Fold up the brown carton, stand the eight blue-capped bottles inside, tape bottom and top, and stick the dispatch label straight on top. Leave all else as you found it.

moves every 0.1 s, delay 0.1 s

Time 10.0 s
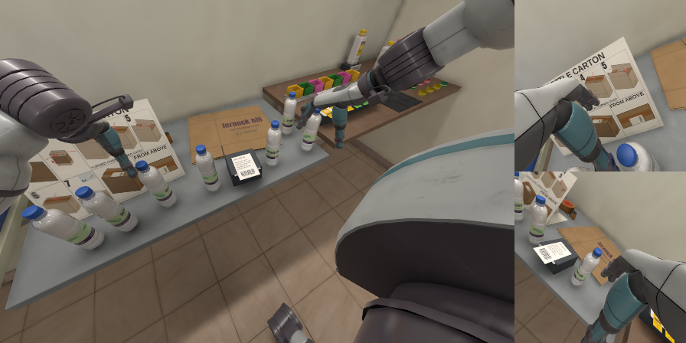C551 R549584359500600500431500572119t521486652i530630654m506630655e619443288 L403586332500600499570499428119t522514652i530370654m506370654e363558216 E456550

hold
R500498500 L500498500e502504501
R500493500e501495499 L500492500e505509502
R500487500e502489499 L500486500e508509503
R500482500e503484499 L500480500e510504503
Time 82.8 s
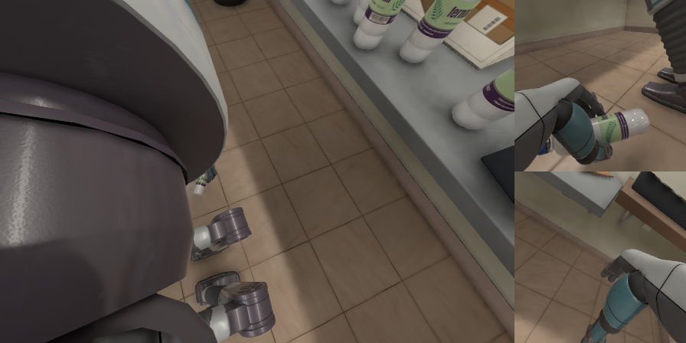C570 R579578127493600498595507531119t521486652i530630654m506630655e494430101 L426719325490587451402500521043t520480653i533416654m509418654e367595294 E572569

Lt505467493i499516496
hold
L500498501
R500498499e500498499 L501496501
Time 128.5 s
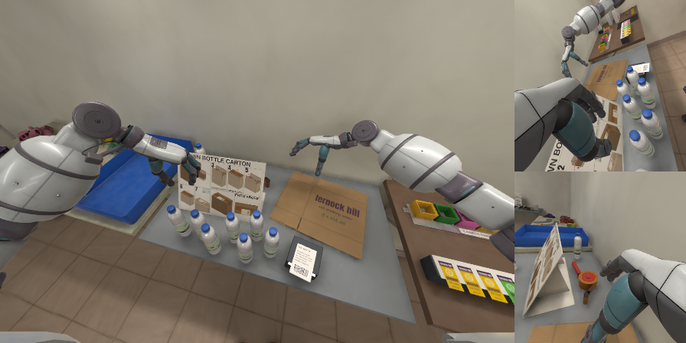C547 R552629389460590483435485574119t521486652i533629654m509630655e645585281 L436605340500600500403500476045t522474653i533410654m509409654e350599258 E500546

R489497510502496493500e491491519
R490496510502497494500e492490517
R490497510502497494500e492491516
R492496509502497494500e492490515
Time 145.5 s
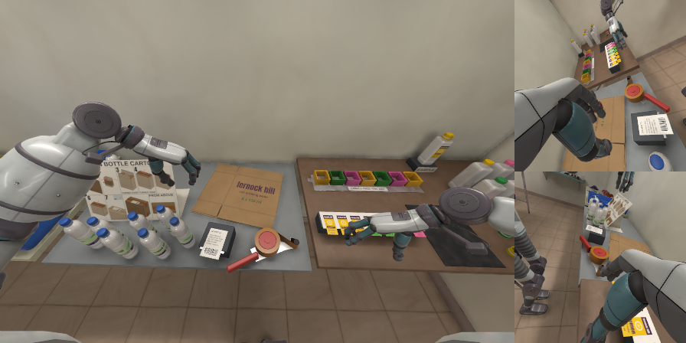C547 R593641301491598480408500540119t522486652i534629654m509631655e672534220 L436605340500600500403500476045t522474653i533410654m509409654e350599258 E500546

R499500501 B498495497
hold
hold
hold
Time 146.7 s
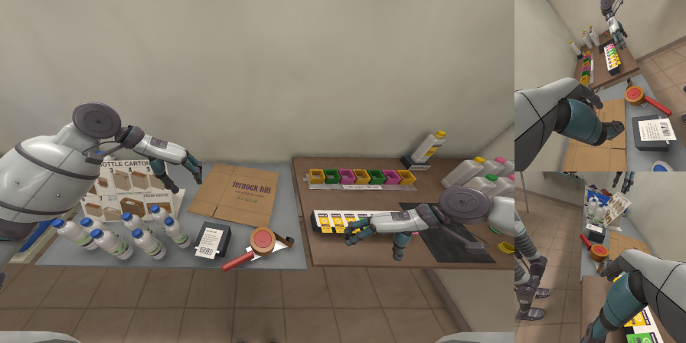C547 R593641301492598479408500540119t522486652i534629654m509631655e673535220 L436605340500600500403500476049t570446646i536372651m510381659e350599258 E500546

Lt484450463
Lt487480484i500491491m499487489
Lt490495499m499491490
Lt495498500
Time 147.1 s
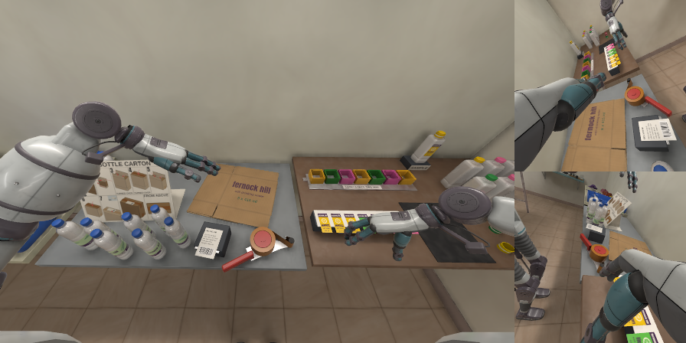C547 R593641301492598480408500540119t522486652i534629654m509631655e672535220 L436605340500600500403500476032t577374592i537327624m507317633e350599258 E500546

Le493490499
Le486478497
Le484473496
Le485473496
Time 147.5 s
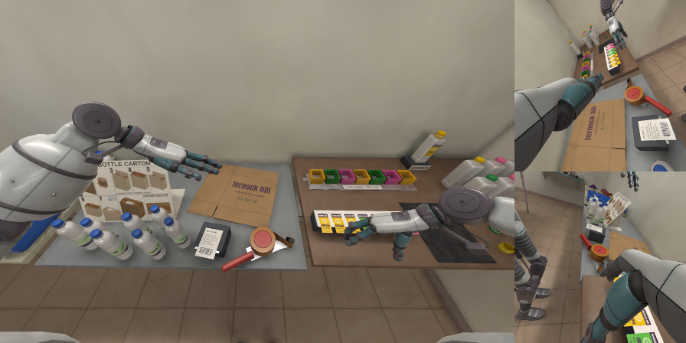C547 R593641301492598479408500540119t522486652i534629654m509631655e672534220 L436605340500600500403500476035t573372592i537323620m506311626e347595257 E500546

Le489479497
hold
hold
hold
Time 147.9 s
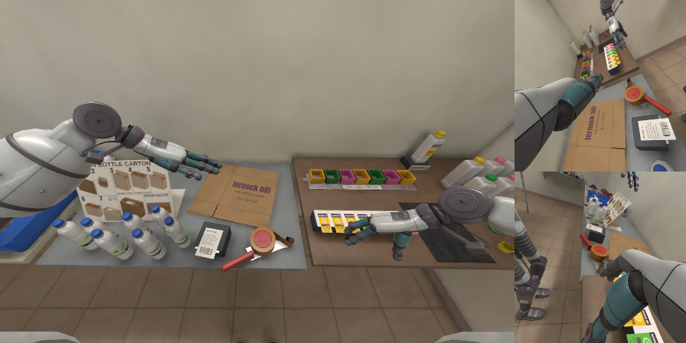C547 R593641302492598480408500540119t522486652i534629654m509631655e672535220 L436605340500600500403500476035t573372592i537323620m506311626e343587257 E500546

hold
Rt499505502i500498501m500498500 L503495499499498501500
Rt499508502i500495501m500495500 L507489498497496502500
Rt499510501i500492500m500492500 L513480498494493503500
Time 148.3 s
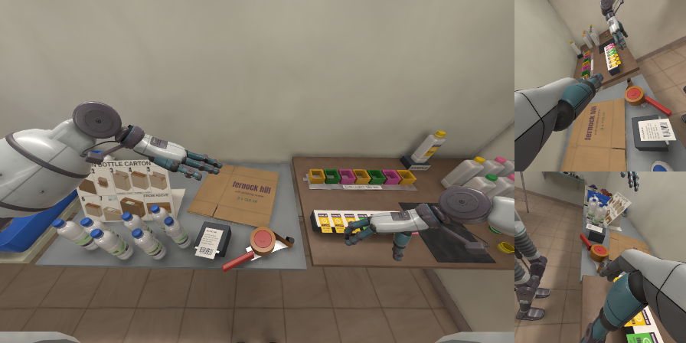C547 R593641301492598479408500540119t522487652i534628654m509630655e673535220 L436604340499600499403499475035t573372592i537323620m506311626e343587257 E500546

Rt500505500i500491500m500490500 L519473497492491504500
Rt500503500i500497500m500490500 L523468496491489505500
Rt500504500i500497500m500496500 L525466496490487505500
Rt500501500i500501500m500501500 L525469495490486505500
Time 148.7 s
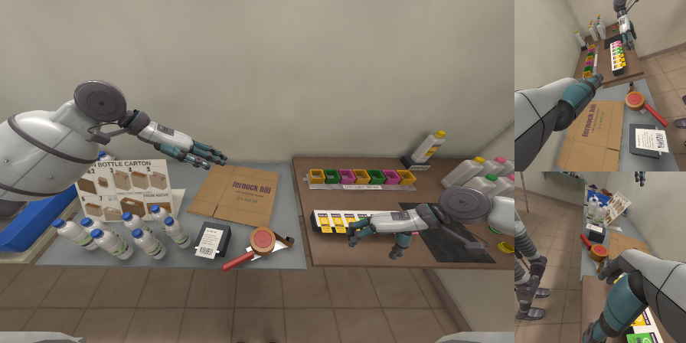C547 R593641301492598479408501540102t521497653i534618655m509619655e672535220 L443593338494599488407491464035t572372592i537323620m506311626e348585269 E500546

Rt500507501i500496500m500498500 L525474494491486506500
Rt500500499i500500499m500499500 L525480493492485506500
Rt500502500i499500500 L526485492493485506500
Rt500511501i500496501m500494500 L526493492493485506500e514485526
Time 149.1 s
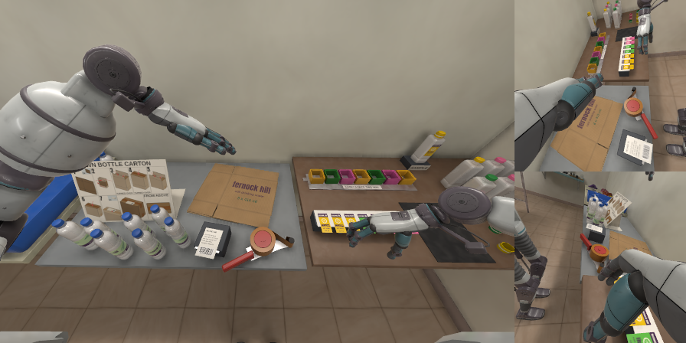C547 R593641301492598479408501540094t521502654i534616655m509617655e672535220 L454582335490596473419477447035t572372592i537323620m506311626e356581285 E500546

R499500501t500499500i500499500m500499500 L526501492494485506500e509479521
R495501505500502500500 L525511492495484506500e504477516
R488502510501504499500 L525520491497484506500e507486514
R479505518501507499500 L525524490498484506500e513499514
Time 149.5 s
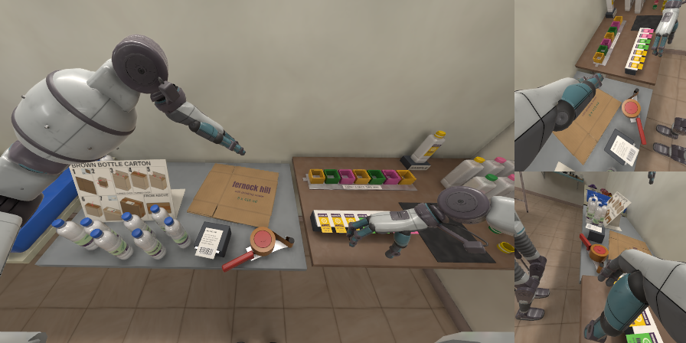C547 R592641302492597479409501541092t521503654i533615655m509615655e672535221 L465582332488592462436463432035t572372592i537323620m506311626e361573295 E500546

R471506525501510499500 L525525490499484506500e513499514
R464508531501512498500 L525526490500484505500e511494513
R461508535502514498500 L524527490501484505500e514500513
R459508535502514498500 L522530491502484504500e515505511
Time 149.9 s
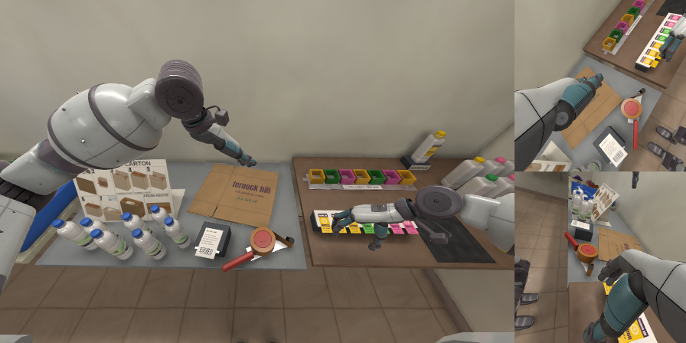C547 R581644312491598481415503553095t521500653i533616655m509616655e672546229 L476592327489589457458456421035t572372592i537323620m506311626e366571302 E500546

R459509535502514498500 L520535491503485504500e511502509
R459508535503514498500 L517541491504487503500e510507506
R459508535503514498500 L515545492504488502500e510518502
R459509535502514498500 L513549493504489502500
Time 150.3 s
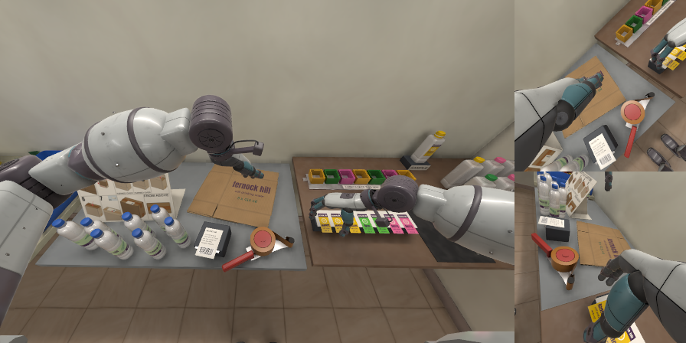C547 R563648328491598484428504569095t521500653i533616655m509616655e667565243 L485608323493590458480457412035t572372592i537323620m506311626e372573306 E500546

R459508536503514497500 L513548493505490501500
R459509536503515497500 L512549493505490501500
R459509535503515498500 L511550493505491501500
R459509535502514498500 L509551494505492500500e508527490
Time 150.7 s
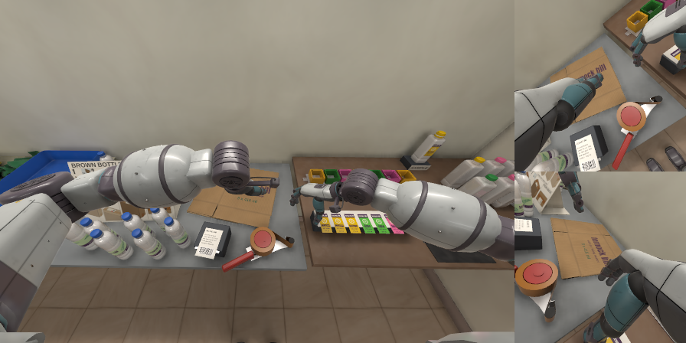C547 R545652343491599488444505583095t521500653i533616655m509616655e657584259 L491629320497593462496462408035t572372592i537323620m506311626e377586305 E500546

R459509536502514497500 L508551495505493499500e505526488
R458509536502514497500 L507551496505493499500e506527487
R458510535502514497500 L507551495505493499500e508528486
R459509535503514497500 L507547495505493500500e508526486
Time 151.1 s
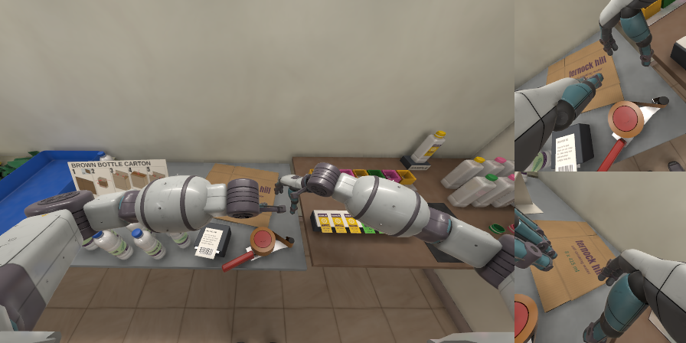C547 R528655358492599491463505593095t521500653i533616655m509616655e639601275 L495651318501595468507468405035t572372592i537323620m506311626e381598301 E500546

R460509535503514497500 L506542496504494500500e508523488
R459509535502514497500 L505531497503496499500e505517491
R459510535502514497500e445518532 L503521498502497499500e503511493
R459509536502514497500e443513530 L500509500502498500500
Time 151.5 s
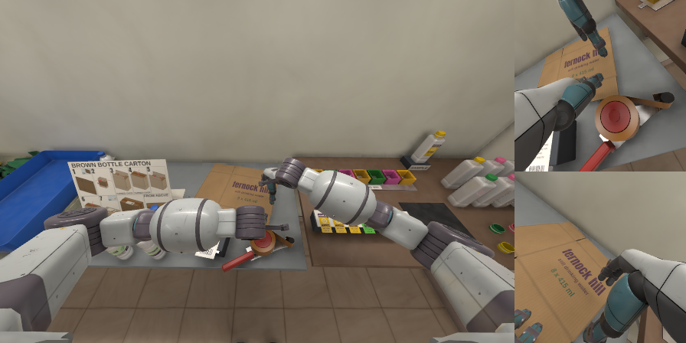C546 R510659373494600494483504598095t521500653i533616655m509616655e617613289 L498668316504596473515473405035t572372592i537323620m506311626e384607296 E500546

R459509536502514497500e441511528
R458511534502514497500e439510525
R459510534503514497500e439506524 L500500500
R462508533503513497500e442501521
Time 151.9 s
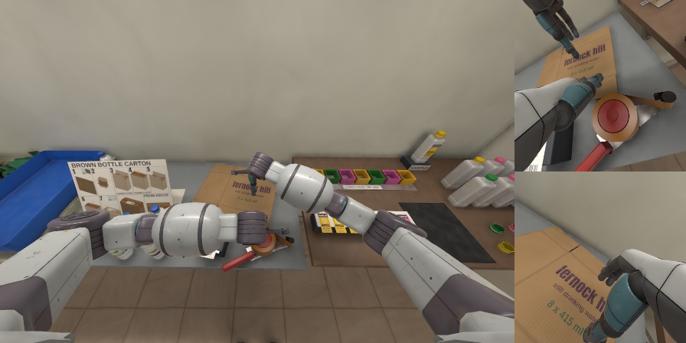C547 R492663388497600497504503600095t521500653i533616655m509616655e592618301 L498671316504597475516475405035t572372592i537323620m506311626e385609295 E500546

R467509529502511498500e447499517
R475506522502508498500e460497512
R484504513501505499500
R493502506501503499500
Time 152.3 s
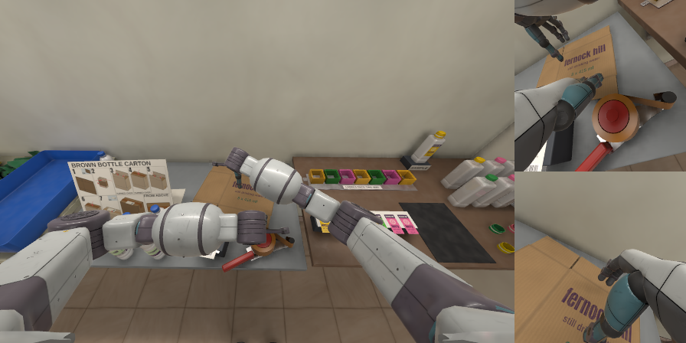C547 R478666400499600499520501598095t521500653i533616655m509616655e570617309 L498671317504597475516475405035t572372592i537323620m506311626e385608295 E500546

hold
hold
hold
hold
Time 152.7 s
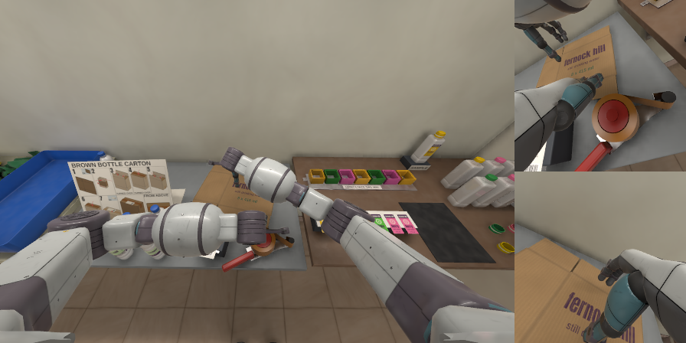C547 R476667402500600500523500597095t521500653i533616655m509616655e566617310 L498671317504597475516475405035t572372592i537323620m506311626e385608295 E500546

hold
hold
R499501500
hold
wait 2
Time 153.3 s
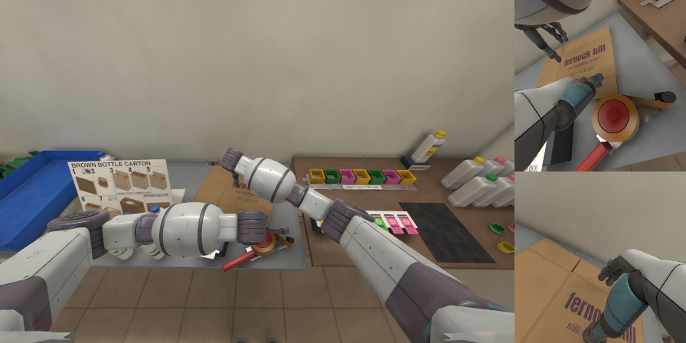C547 R476667402500600500523500597095t521500653i533616655m509616655e566617310 L498671317504597475516475405035t572372592i537323620m506311626e385608295 E500546

R501506501
R501513502
R501523503
R502528504
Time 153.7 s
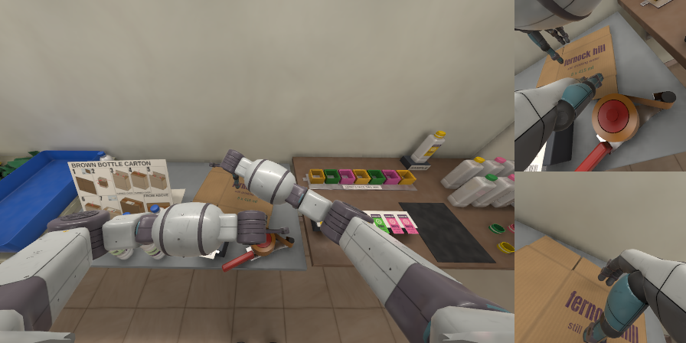C547 R476671403500600500522500597095t521500653i533616655m509616655e566618309 L498671317504597475516475405035t572372592i537323620m506311626e385608295 E500546

R502527503
R501522502e498504497
R500514501
R500508500
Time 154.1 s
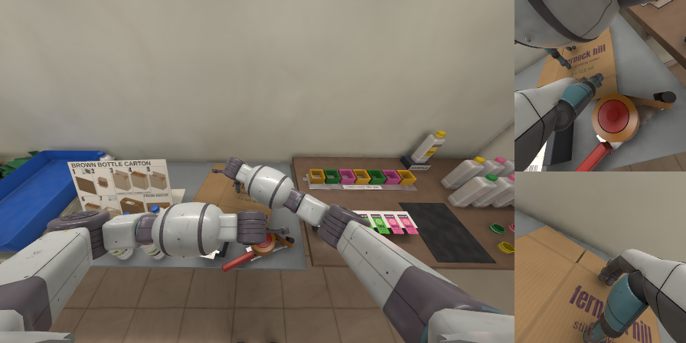C547 R477681404500600500523500597095t521500653i533616655m509616655e564620307 L498671316504597475516475405035t572372592i537323620m506311626e385608295 E500546

R500504500
hold
hold
hold
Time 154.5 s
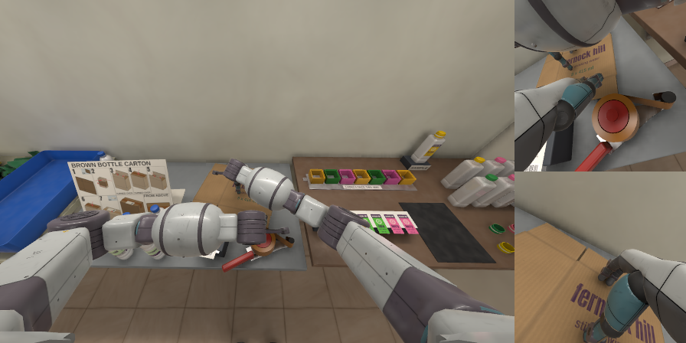C547 R477683404500600500523500597095t521500653i533616655m509616655e563621307 L498671316504597475516475405035t572372592i537323620m506311626e385608295 E500546

R500501500
R500504500
R500506500
R500508499
R500509499
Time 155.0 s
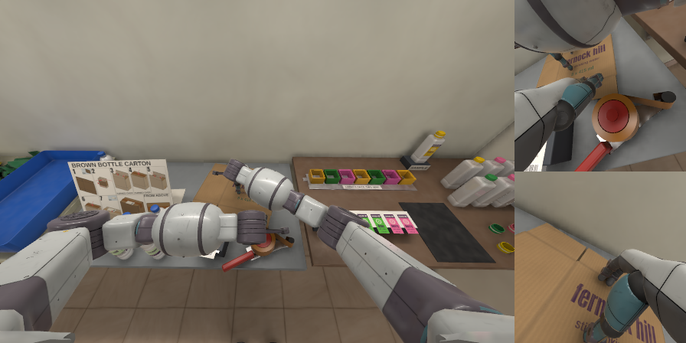C546 R477684404500600501523499597095t521500653i533616655m509615654e563621307 L498671317504597475516475405035t572372592i537323620m506311626e385608296 E500546

R500510499
R500511499m501501500
Rt501501500
Rm501501501
R500511499500500500500
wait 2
R502511500500499500500
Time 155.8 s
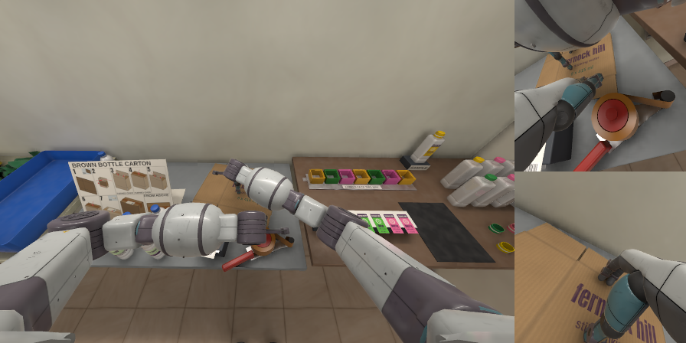C546 R477684405500600500523500597096t521500653i533616655m509616654e562621307 L498671317504597475516475405035t572372592i537323620m506311626e385609296 E500546

R505511501500498500500
R511510503500495500500m502501502
R518510505499493500500m501502502
R525511507499491500500m500504502
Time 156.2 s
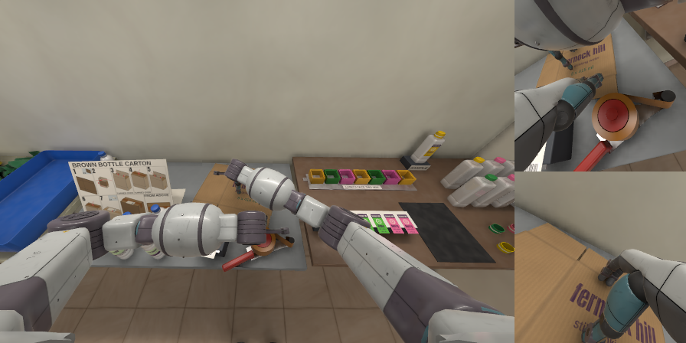C546 R478684405500600501519499598096t524498653i533616655m510613654e565621307 L498671317504597475516475405035t572372592i537323620m506311626e385609296 E500546

R528511508499490500500t497503500m499507501
R529511508499491500500m498507501
R527512508499491500500t495504500
R523512507499492500500t495505501m498506501
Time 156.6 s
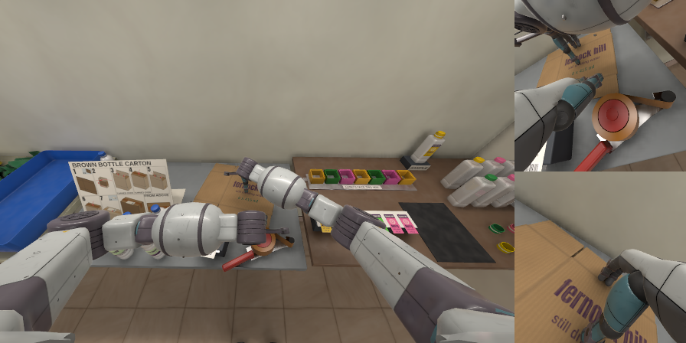C546 R487684408500600501506499600096t525498653i533616655m511614654e575620307 L498671317504597475516475405035t572372592i537323620m506311626e385609296 E500546

R518512504499494500500t494504501
R512512502t494504500m498505501
Rt493503500
R506512501499499499500t493503500
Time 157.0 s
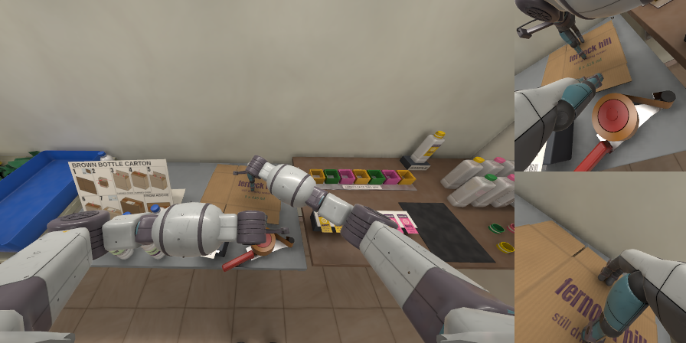C546 R493684410499600501497499600095t524501654i533616655m509616654e581618306 L498671317504597475516475405035t572372592i537323620m506311626e385609296 E500546

Rm499504501
hold
Rt495502500
R505513500m500504501
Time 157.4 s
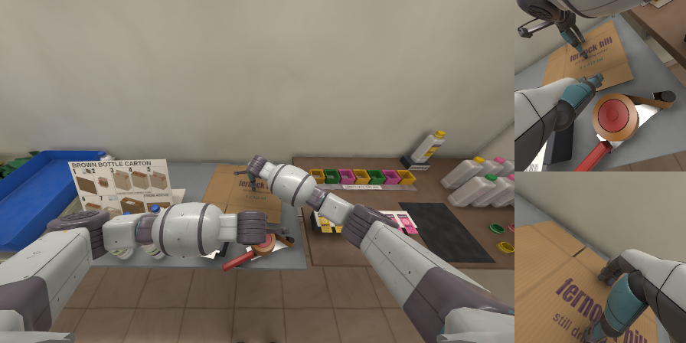C546 R493683410499600501496499600095t521501654i533616655m509616655e581618306 L498671317504597475516475405035t572372592i537323620m506311626e385609296 E500546

R506514502499499499500
R509515504499497499500
R512515507499495500500
R514515509499493500500t496503499
R515515510499493500500
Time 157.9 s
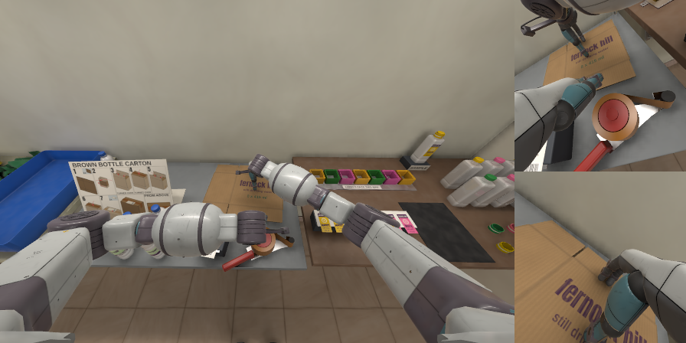C546 R495684412499600501493499600095t521500654i533616655m509615654e582617307 L498671317504597475516475405035t572372592i537323620m506311626e385609296 E500546

R515515510499493499500
R515515511499492499500m500506501
R515515511499492500500
R515515510498493500500
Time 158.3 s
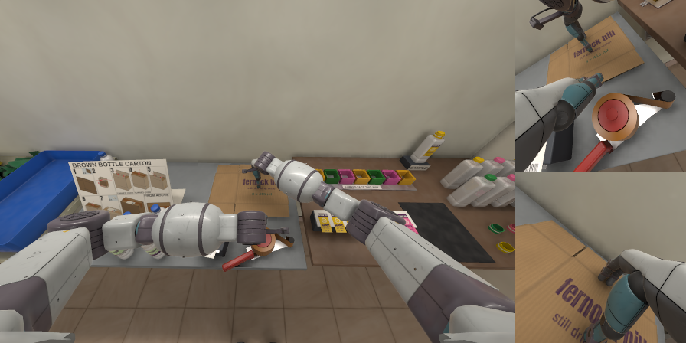C546 R499684416500600501483499598096t521500653i533616655m509615654e585614309 L498671317504597475516475405035t572372592i537323620m506311626e385609296 E500546

R513515508499494500500t496503501
R510516506499496500500m500505501
R509516504499497499500
hold
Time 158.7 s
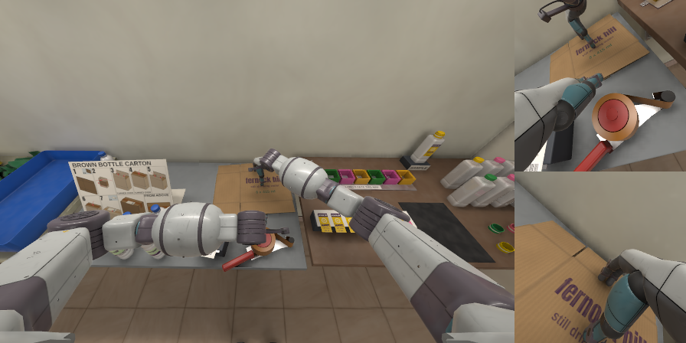C546 R502684420499600501475499597095t522500653i533616655m509615654e586612310 L498671317504597475516475405035t572372592i537323620m506311626e385609296 E500546

Rt495504500m500507501
R506516501499500500500m499508501
hold
Rm499509501
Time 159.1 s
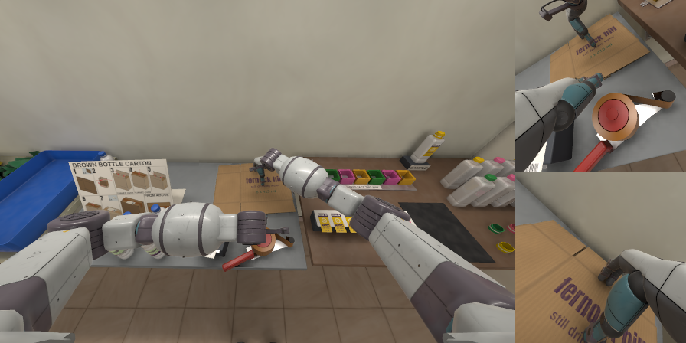C546 R502684420499600500474499596095t521500653i533616655m510614654e587612310 L498671317504597475516475405035t572372592i537323620m506311626e385609296 E500546

R506516501 L503503504
Rm498509501 L508507507500499500500
L514512511500497500500
Rm498510501 L520517516500496500500
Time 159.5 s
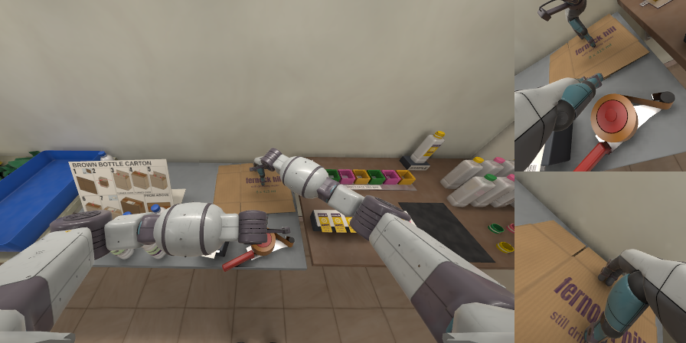C546 R503684420499600500474499596094t520501653i533616655m510614654e587612310 L499672318504597475517475405035t572372592i537323620m506311626e387609297 E500546

Rt498503500 L520519516500496500500
Rm498510501 L515520512500497500500e516508503
Rt499502500 L507517508
Rm497511501 L502512505
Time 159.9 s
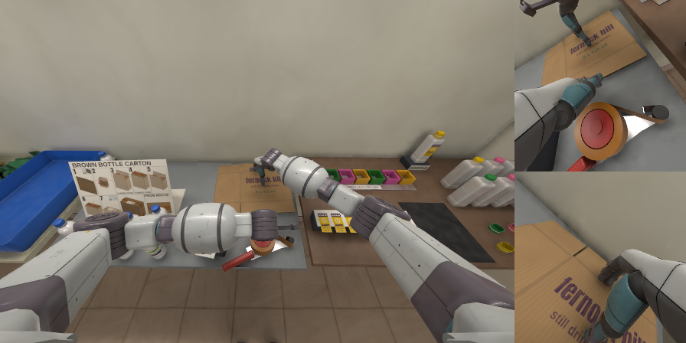C546 R502684420499600500473499596094t520501653i533616655m510615654e587612310 L507679323505597475522475406035t572372592i537323620m506311626e395614298 E500546

L500508502
Rt500502500
Rt500501501
Rt501501501m498511501
